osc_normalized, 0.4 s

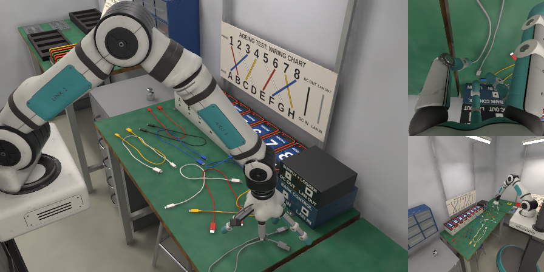R 574 -280 81, 20 0 -98, 72 68 15, 42, tips 0 -29 146, 111 -36 131, 17 24 146, -18 24 146, -112 -37 130. Base. Camera 74 -789 861, 42 71 -57, 86 -52 -1

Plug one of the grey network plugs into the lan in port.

[0.003, 0.062, -0.009, 0.206, -0.124, -0.802, 0.43, 0.000, 0.000, 0.000, -0.005, 0.000, 0.006, 0.001, -0.006, -0.003, 0.000, 0.000, 0.000, 0.000, 0.000, 0.000, 0.000, 0.000, 0.000]
